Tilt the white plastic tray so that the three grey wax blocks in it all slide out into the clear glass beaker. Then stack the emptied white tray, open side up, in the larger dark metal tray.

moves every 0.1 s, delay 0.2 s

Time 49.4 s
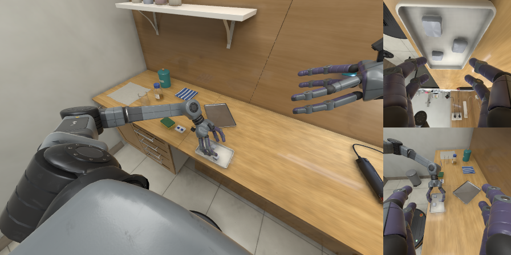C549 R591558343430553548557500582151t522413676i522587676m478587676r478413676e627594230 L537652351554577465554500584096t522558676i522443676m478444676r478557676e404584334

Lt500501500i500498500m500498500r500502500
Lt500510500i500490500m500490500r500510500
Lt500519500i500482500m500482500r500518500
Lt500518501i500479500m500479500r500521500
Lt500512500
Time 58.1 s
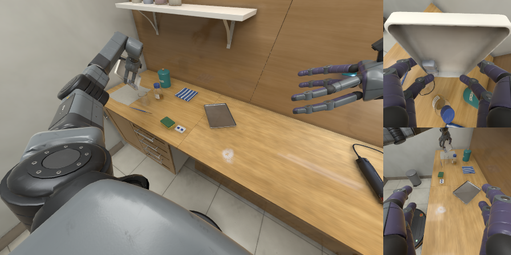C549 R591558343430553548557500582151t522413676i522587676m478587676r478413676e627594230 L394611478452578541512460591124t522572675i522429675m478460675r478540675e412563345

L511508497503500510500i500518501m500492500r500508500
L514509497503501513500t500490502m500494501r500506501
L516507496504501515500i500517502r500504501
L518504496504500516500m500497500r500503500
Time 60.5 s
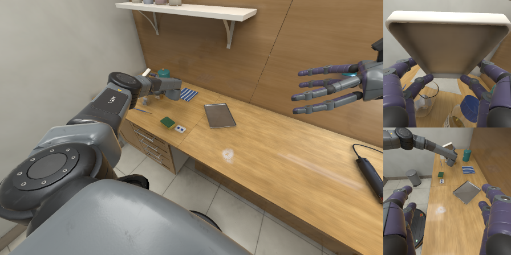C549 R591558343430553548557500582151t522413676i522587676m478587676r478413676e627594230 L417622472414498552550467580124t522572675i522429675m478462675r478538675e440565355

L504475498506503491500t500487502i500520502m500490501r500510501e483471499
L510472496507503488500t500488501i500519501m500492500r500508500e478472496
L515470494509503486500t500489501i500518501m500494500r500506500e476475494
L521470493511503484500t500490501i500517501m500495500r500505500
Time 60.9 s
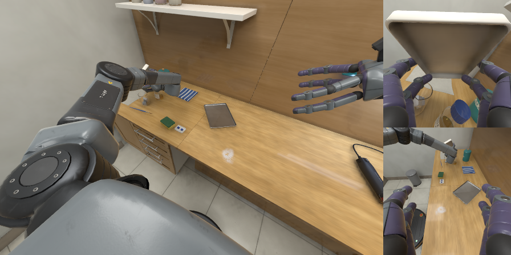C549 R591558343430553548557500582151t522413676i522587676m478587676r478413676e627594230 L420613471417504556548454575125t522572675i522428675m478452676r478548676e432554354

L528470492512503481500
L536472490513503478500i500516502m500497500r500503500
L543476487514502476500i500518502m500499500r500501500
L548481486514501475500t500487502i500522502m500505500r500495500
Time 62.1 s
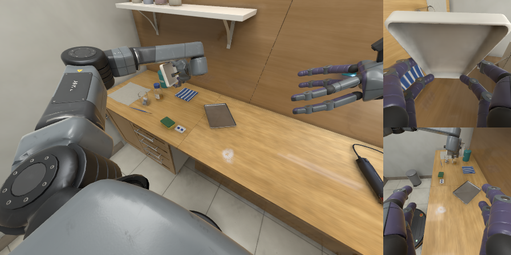C549 R591558343430553548557500582151t522413676i522587676m478587676r478413676e627594230 L480598454447547570462412530125t522572675i522428675m478456676r478544676e427545352

L560520483506493472500t500490501i500518501m500495500r500505500e522508506
L559523483505493472500i500517502m500496500r500504500e524509507
L559525483503492472500m500497500r500503500e523513505
L558528483502492472500m500499500r500501500e523515506
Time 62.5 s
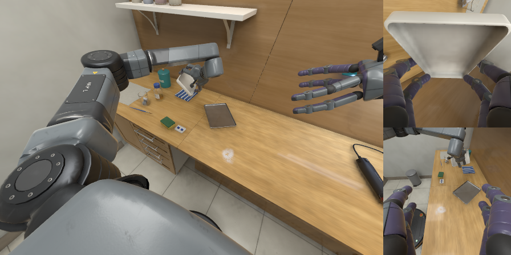C549 R591558343430553548557500582151t522413676i522587676m478587676r478413676e627594230 L507607446462560571427434516125t522572675i522428674m478449676r478551676e437549355

L555531484502491473500t500488502i500521502m500503500r500497500
L553535485501491474500t500484502i500530501m500509500r500491500
L549540487500491475500t500479501i500537500m500516498r500484498
L544546488499491477500t500478501i500535500m500514498r500486498
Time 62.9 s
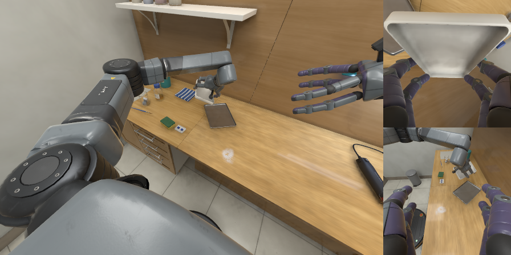C549 R591557343430553548557500582151t522413676i522587676m478587676r478413676e627594230 L532620439479570568405469503125t522572675i522428675m478451676r478549676e448557357

L537549490498491479500t500481501i500529500m500504499r500496499
L529549492498493483500t500485501i500525501m500494501r500506501
L520546494t500487501i500522501m500490501r500510501
L513539496t500488501i500520501m500490501r500510501e514521495
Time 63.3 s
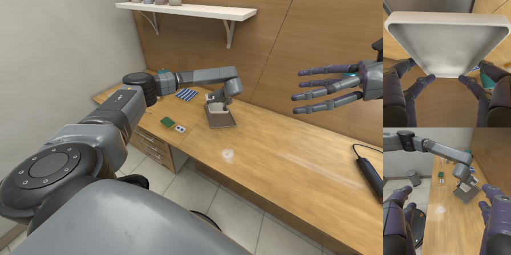C549 R591558343430553548557500582151t522413676i522587676m478587676r478413676e627594230 L550641434492577564401498489124t522572675i522428675m478461675r478540675e457568356

L507531498501501499500t500489502i500519502m500492501r500508501e509520495
L503524499i500518501m500494500r500506500e503517495
L501518500t500490502i500517502r500504500e502513496
L500512500m500497500r500503500e502507498
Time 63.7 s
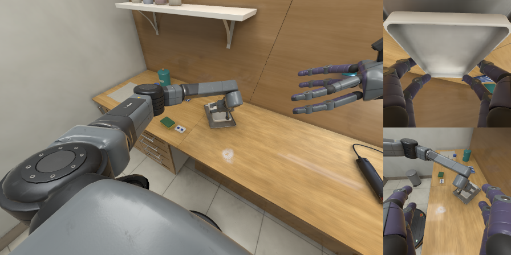C549 R591558343430553548557500582151t522413676i522587676m478587676r478413676e626594230 L554656433493577564401501488125t522572675i522428674m478450676r478550676e462576354

L499505500i500518501m500499500r500501500e500504499
Lt500486501i500522501m500505500r500495500
Lt500482501i500530501m500511499r500489499
Lt500476501i500537500m500518498r500482498
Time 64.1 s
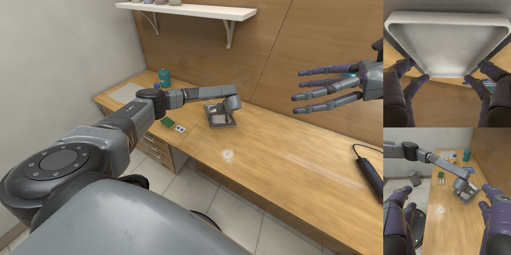C549 R591558343430553548557500582151t522413676i522587676m478587676r478413676e627594230 L554659433494577564401501489125t522572675i522428674m478449676r478552676e463579353

Lt500479501i500533500m500511499r500489499
Lt500484501i500525501m500502500r500498500
Lt500494501i500510502m500495501r500505501
Lt500501500i500499500m500493500r500506500
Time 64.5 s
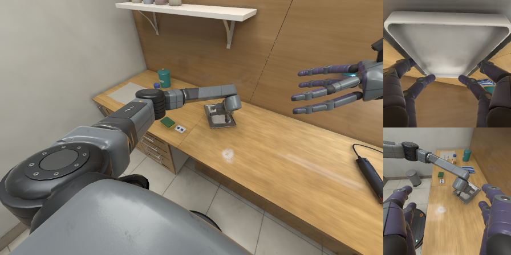C549 R591558343430553548557500582151t522413676i522587676m478587676r478413676e627594230 L554659433494577564401501489124t522572675i522428674m478463675r478537675e463579353

Lt500502500i500499500m500494500r500506500
Lt500503500i500498500m500494500r500506500
Lt500504500i500497500m500495500r500506500
Lt500506500i500492500m500483500r500517500
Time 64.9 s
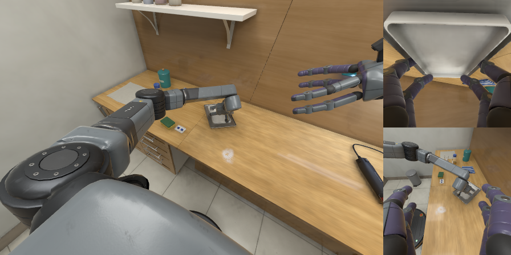C549 R591558343430553548557500582151t522413676i522587676m478587676r478413676e627594230 L554659433494576564401501489130t522575675i522426674m478455675r478545675e463579353

Lt500509501i500487501m500470501r500530501
Lt500505501i500492501
Lt500499501i500500501
Lt500497500i500503500
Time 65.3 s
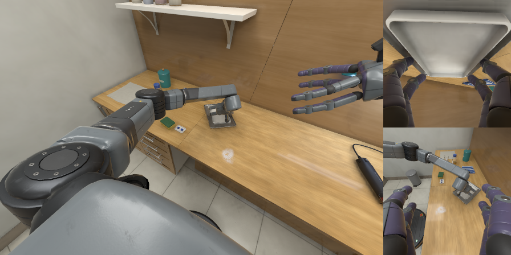C549 R591558343430553548557500582151t522413676i522587676m478587676r478413676e627594230 L554659433494576564401501489148t522582676i522415676m478428676r478572677e463579353

Lt500495500i500504500
Li500504500
L500494498i500505500
L501485496
L501477494
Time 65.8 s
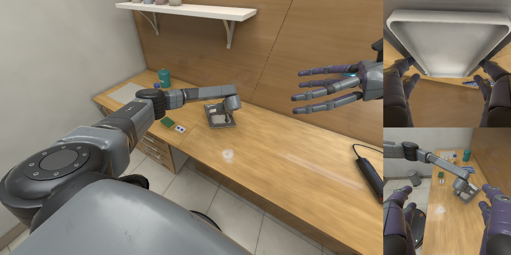C549 R591558343430553548557500582151t522413676i522587676m478587676r478413676e627594230 L554658432494576564401501489136t522577676i522421676m478424676r478576676e462579353

L501472491t500503500i500497500m500496500r500504500
L501466487t500511500i500489500m500488500r500512500
L502461484
L503461480
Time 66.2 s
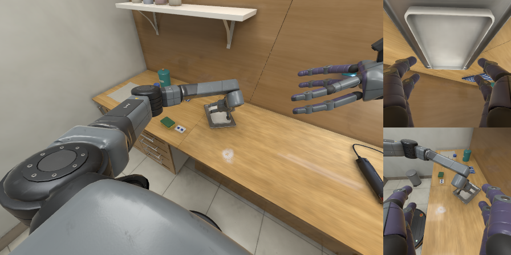C549 R591558343430553548557500582151t522413676i522587676m478587676r478413676e627594230 L554646429494576564401501489144t522581676i522418676m478419676r478582676e459574354

L502462479m500499500r500501500e493492502
L502467480e495496501
L502473483e499496501
L502479486e500496501
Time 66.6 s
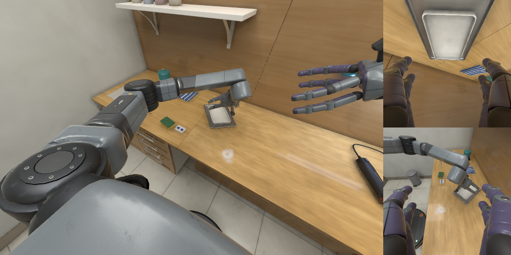C549 R591557343430553548557500582151t522413676i522587676m478587676r478413676e627594230 L555630420494576564401502490151t522588676i522412676m478412676r478588676e455571356

L501484489e500499500
L501491493
hold
hold
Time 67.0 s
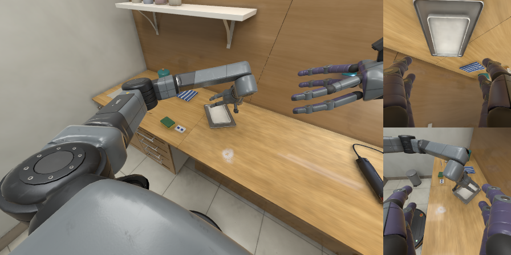C549 R591558343430553548557500582151t522413676i522587676m478587676r478413676e627594230 L556623415494576564401501489151t522588676i522412676m478412676r478588676e454570356

hold
hold
hold
hold
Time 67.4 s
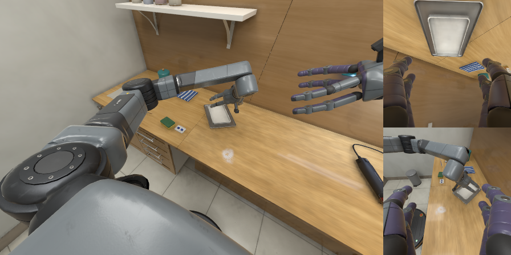C549 R591558343430553548557500582151t522413676i522587676m478587676r478413676e627594230 L556623415494576564401501489151t522588676i522412676m478412676r478588676e455570356

hold
hold
hold
hold
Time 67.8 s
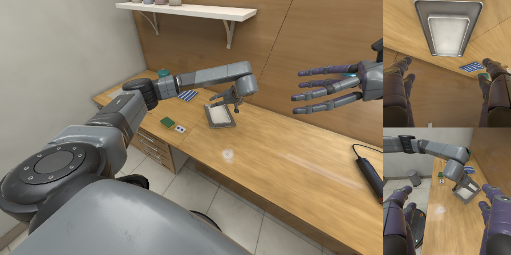C549 R591558343430553548557500582151t522413676i522587676m478587676r478413676e627594230 L556623415494576564401501489151t522588676i522412676m478412676r478588676e455570356

hold
hold
hold
hold
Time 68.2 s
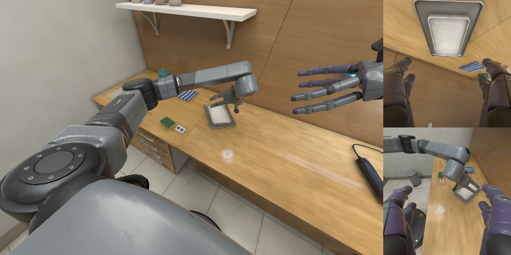C549 R591558343430553548557500582151t522413676i522587676m478587676r478413676e627594230 L556623415494576564401501489151t522588676i522412676m478412676r478588676e455570356

done
